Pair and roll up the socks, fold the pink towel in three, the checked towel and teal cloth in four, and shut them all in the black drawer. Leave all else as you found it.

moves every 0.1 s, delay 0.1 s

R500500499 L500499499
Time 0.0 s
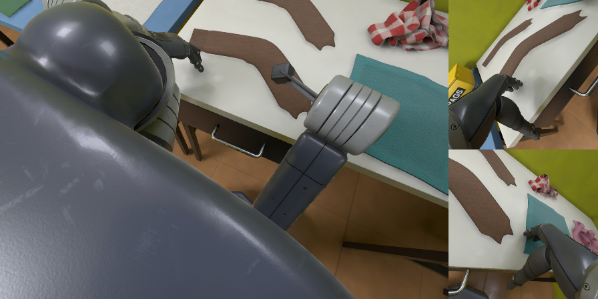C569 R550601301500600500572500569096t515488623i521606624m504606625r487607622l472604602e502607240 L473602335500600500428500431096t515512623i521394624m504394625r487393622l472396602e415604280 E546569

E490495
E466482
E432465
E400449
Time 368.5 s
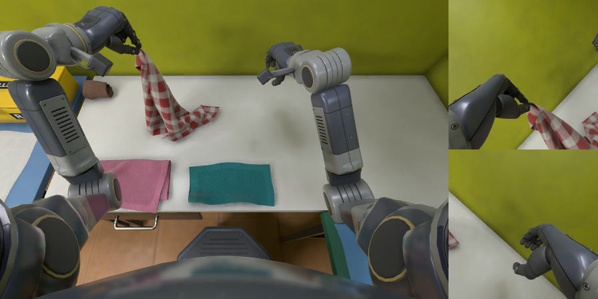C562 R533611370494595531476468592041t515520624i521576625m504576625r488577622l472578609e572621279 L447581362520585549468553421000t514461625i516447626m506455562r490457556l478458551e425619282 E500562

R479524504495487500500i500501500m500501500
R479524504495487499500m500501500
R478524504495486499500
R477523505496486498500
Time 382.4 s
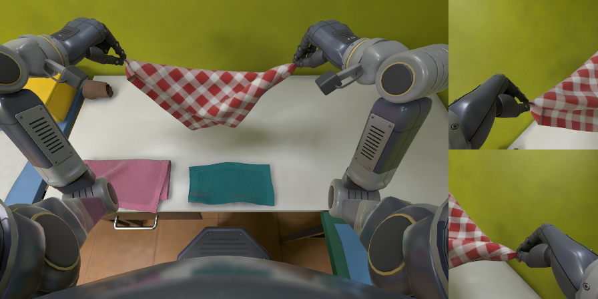C562 R544581350483587547470450581000t516544624i521552626m505547625r488547621l472549610e574621279 L438582353518587546468550419000t514459626i517446626m506455562r490457556l478458551e423620279 E500562

R503495497 L500493489
R502497498
hold
L501500499
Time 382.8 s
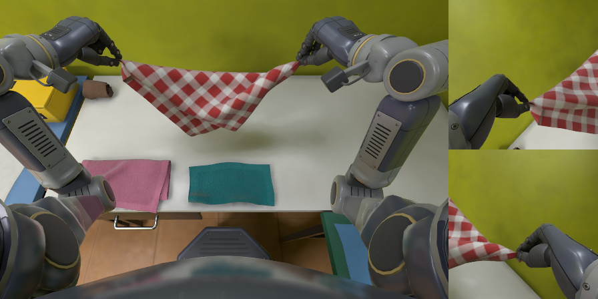C562 R545579349483587547470450582000t516544624i521552626m505547625r488547621l472549610e575619280 L438579350519587546467550420000t514459625i517446626m506455562r490457556l478458551e421619280 E500562

R500500499501500501500
hold
R500499498500500500500
hold
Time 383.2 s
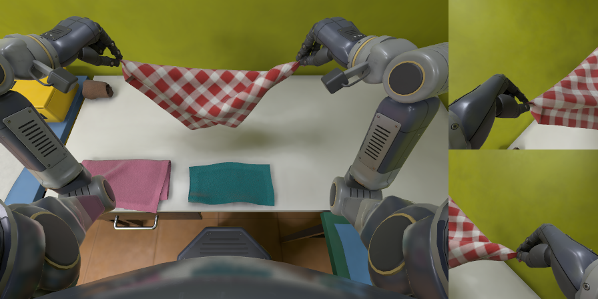C562 R545580349483587547470450581000t516544624i521552626m505547625r488547621l472549610e575620280 L438579350519587546467550420000t514459625i517446626m506455562r490457556l478458551e421619280 E500562

R500499499
hold
hold
hold
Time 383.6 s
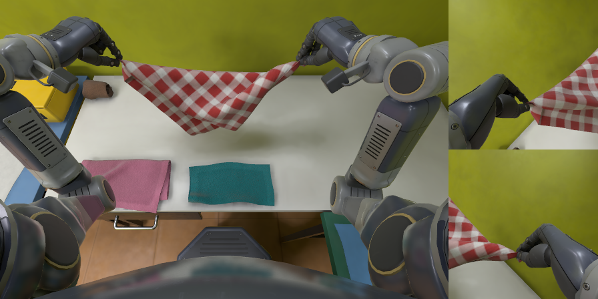C562 R545579349483587547470450581000t516544624i521552626m505547625r488547621l472549610e575620280 L438579350519587546467550420000t514459625i517446626m506455562r490457556l478458551e421619280 E500562

hold
hold
hold
hold
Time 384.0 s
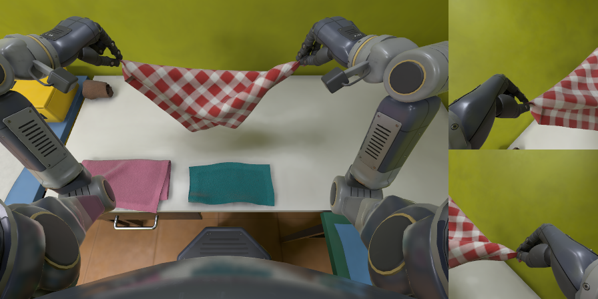C562 R545579349483587547470450581000t516544624i521552626m505547625r488547621l472549610e575620280 L438579350519587546467550420000t514459625i517446626m506455562r490457556l478458551e421619280 E500562

hold
hold
hold
hold
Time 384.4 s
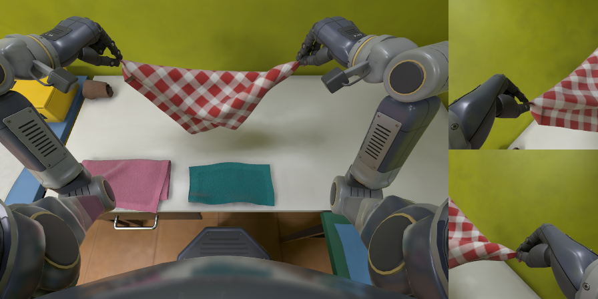C562 R545579349483587547470450581000t516544624i521552626m505547625r488547621l472549610e575620280 L438579350519587546467550420000t514459625i517446626m506455562r490457556l478458551e421619280 E500562

hold
hold
hold
hold
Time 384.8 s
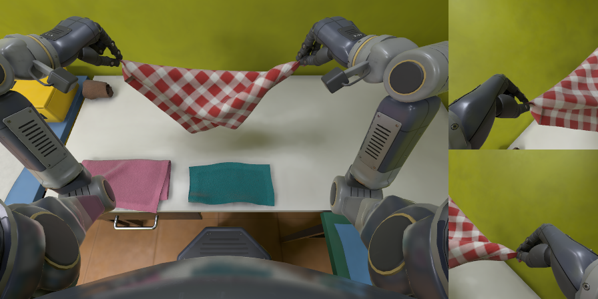C562 R545579349483587547470450581000t516544624i521552626m505547625r488547621l472549610e575620280 L438579350519587546467550420000t514459625i517446626m506455562r490457556l478458551e421619280 E500562

hold
R500500498 L500500497
R500504491500499500500 L500503491
R500508484499498499500 L500507484498500501500
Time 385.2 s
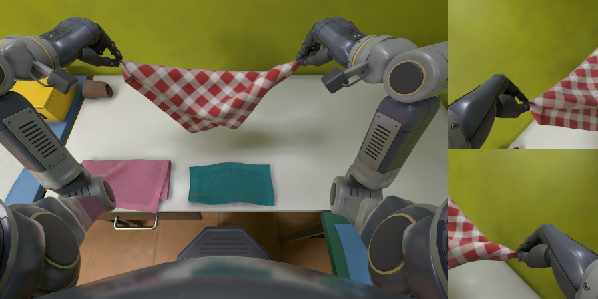C562 R545580348483587547470450581000t516544624i521552626m505547625r488547621l472549610e575621278 L438580348519587546467549420000t514459625i517446626m506455562r490457556l478458551e422620278 E500562

R500513478497496499500 L500512479496500502500
R500516477496494499500 L500516478495500502500
R500517484496494499500 L501517484495500502500
R499516494496494498500 L501516494494499502500
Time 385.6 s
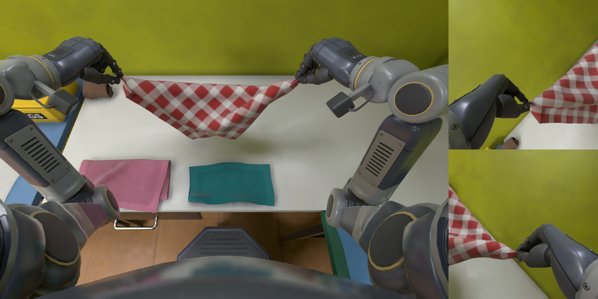C562 R544587340481589541463455581000t516544624i521552626m505548625r488547621l472549610e572625272 L438587340516590540466543417000t514459625i517446626m506455562r490457556l478458551e424623273 E500562

R498514509496495498500 L499514508495499502500
R496512521496496498500 L497512520496499502500
R495511528497496498500 L496511527496498501500
R495510529497496498500 L496510530496498501500
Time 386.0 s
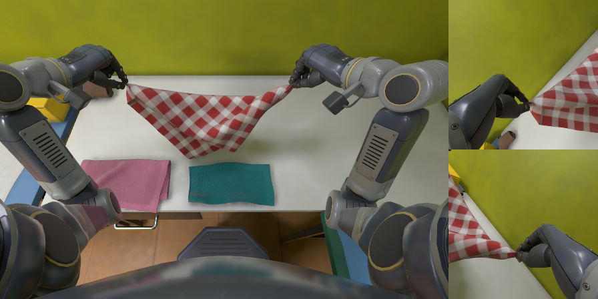C562 R543593347481592534456461581000t515544624i521552626m505548625r488547621l472549610e573624274 L437593347513593534467536413000t514459625i517446626m506455562r490457556l478458551e424623275 E500562

R496510526498497499500 L496510528498498501500t502485495i502516494
R496511522499497499500 L496511526499498501500t502483494i502519493
R495511520499497499500 L496511524499498501500t503481493i503521492
R495511519 L496511524500498501500t501478492i500522490
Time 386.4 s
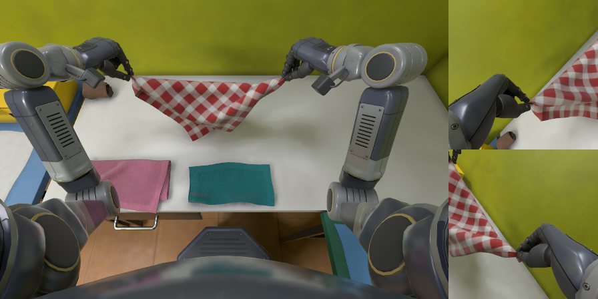C562 R541598357481593531452464580000t515544624i521552626m505548625r488547621l472549610e573622277 L435598358511595531468533411000t515459625i524449626m506455562r490457556l478458551e424621277 E500562

R495511518500498500500 L495512524500497501500t504482494i496514493
R495511517500497499500 L495513524499498500500t508483494i501514493
R495511514499498499500 L495513523499498500500t509489497i501507497e497496504
R495512512499498500500 L495514522500498500500t508492498i500504499e497497503
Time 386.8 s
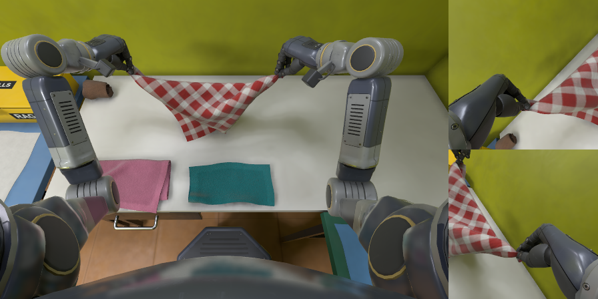C562 R539604366481594528448466578000t515544624i521552626m505548625r488547621l472549610e572620280 L433604370510595529471531409000t507450622i519460621m506454562r490457556l478458551e423620281 E500562

R495513511 L494515521501497500500t509490497i501506497
R494513510501499500500 L495516520t509488496i502508496
R494513510 L496517520500497501500t509490497i501506497
R495514509500499500500 L496518520500497500500t508495499i500501499
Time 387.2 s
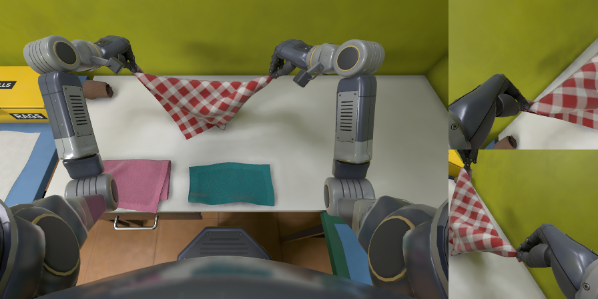C562 R536609370480594528447466577000t515544624i521552626m505549625r488547621l472549610e572621280 L431611379509595530474531409000t507450622i519460621m506454562r490457556l478458551e423619282 E500562

R495514508 L495518519501497500500t508494499i500502499
R494514507500499500500 L495519519
R494514505 L496519518501498500500t508495499i500501500
R495514504501499500500 L496519518500497500500t509494498i501502499
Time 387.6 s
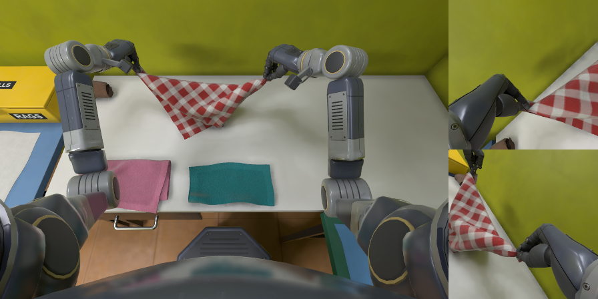C562 R534615374480594527446466577000t515544624i521552626m505549625r488547621l472549610e570621280 L429619388508595530477531408000t507450622i519460621m506454562r490457556l478458551e424618283 E500562

R495514503 L495520517500497500500t508495499i500501499
R494514502 L496521516501498500500t508494499i500502499
R494514501 L496521516501498500500t508495499i500501500
R494514500 L496521516500498500500t508494499
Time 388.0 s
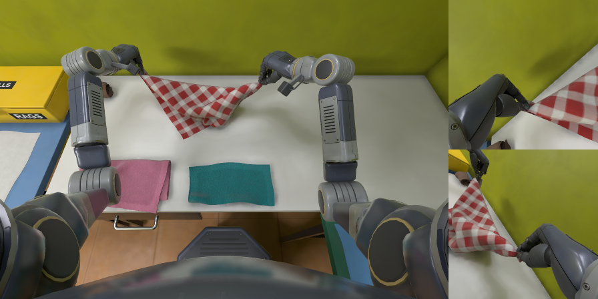C562 R531622376480594528445465576000t515544624i521552626m505549625r488547621l472549610e568622278 L427629396507595530481531407000t507450622i519460621m506454562r490457556l478458551e425617285 E500562

R494514500 L496521516500498501500t508495499
R494513500 L497522515501498501500t508493498i500503498
R495513500 L497522515501498500500t508491497i500505497
R495514500 L496522514500498500500t508493498i500503498
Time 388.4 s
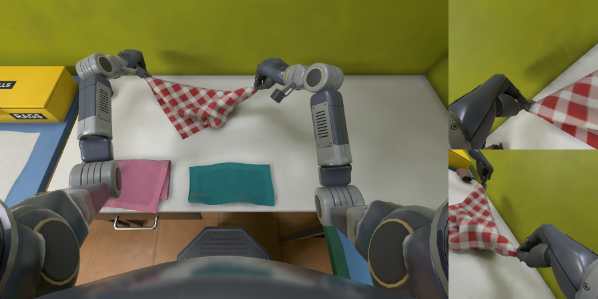C562 R528629376480594528445465576000t515544624i521552626m505549625r488547621l472549610e566624275 L425640405505595530484531406000t508450622i519461621m506454562r490457556l478458551e426614290 E500562

R495512499 L497520512500498500500t508494499i500501500
R495510499 L497517510501498500500t508492498i500503499
R496507499 L498513506t508494499i500502499
R498504499 L499508504t508495499i500501499
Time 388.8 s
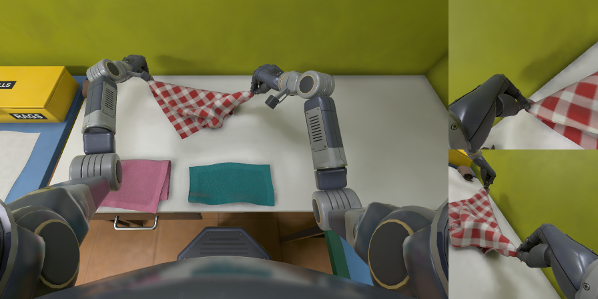C562 R526634377480594528445465576000t515544624i521552626m505549625r488547621l472549610e565625274 L424648409505595530486531406000t508450622i519460622m506454562r490457556l478458551e427612293 E500562

L500503501500499500500t508495499
R500500499 L500500499
hold
hold
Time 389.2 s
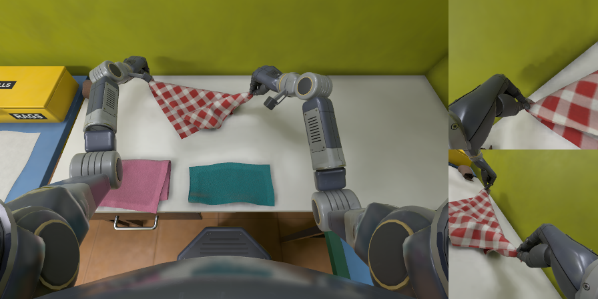C562 R526634377480594528445465576000t515544624i521552626m505549625r488547621l472549610e565625274 L423649410505595530487531406000t507451622i519461621m506454562r490457556l478458551e427612293 E500562

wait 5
Lt508502501i499494503m500502503r500501502l500501501
Lt508515502i497480505m500502507r500501504l501502506
Lt508520502i497472505m500501507r500503507l501502505
Lt507526502i496472504m500501505r500502507l500501503
Lt510530504i495465505m500500506r500501505l500500502
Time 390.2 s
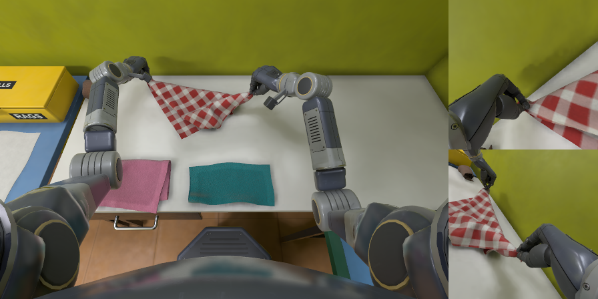C562 R526634377480594528445465576000t515544624i521552626m505549625r488547621l472549610e565625274 L423649410505595530487531406000t507452620i519458620m506456568r490459561l479460555e427612293 E500562

Lt505514501i498485501m500501504r500500502
Lt501502500i500497500m500500503r500500502l500500502
Lt499497500i501504500l500500502
Li500504500m500500501
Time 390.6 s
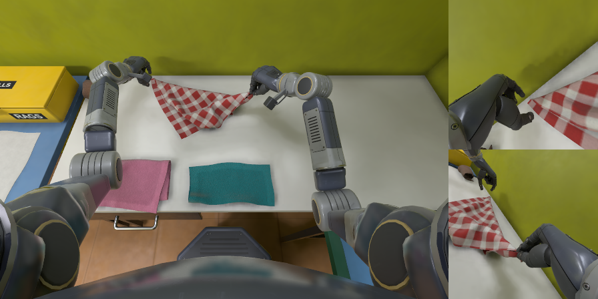C562 R526634377480594528445465576000t515544624i521552626m505549625r488547621l472549610e565625274 L423649410505595530487531406023t516479624i515426625m506457573r490460565l478461557e427612293 E500562

Lt499498500
Ll501500501
Li500501500
L501498499
L501493497
L501487494499499501500
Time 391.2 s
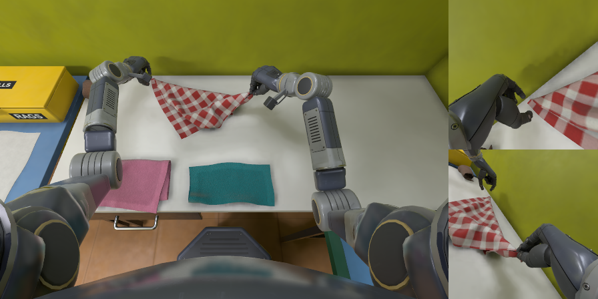C562 R526634377480594528445465576000t515544624i521552626m505549625r488547621l472549610e565625274 L424649410505595530487531406017t515476624i515430625m506457574r490460567l479461560e427612293 E500562

L502482489497497500500
L505479484497496500500
L506480481496494500500
L508484478495493500500
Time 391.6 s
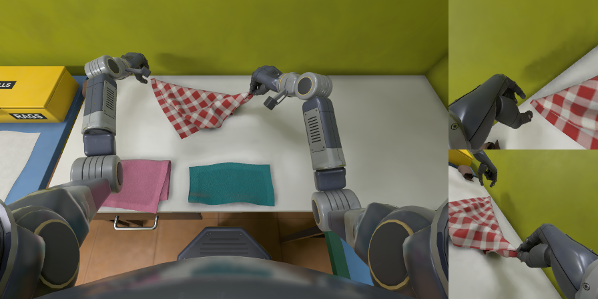C562 R526634377480594528445465576000t515544624i521552626m505549625r488547621l472549610e565625274 L425641405503596527491527404017t515476624i515430625m506457574r490460567l479461560e428615290 E500562

L510487476496492500500
L512490474496492500500
L512493475496493500500
L512495477496494500500
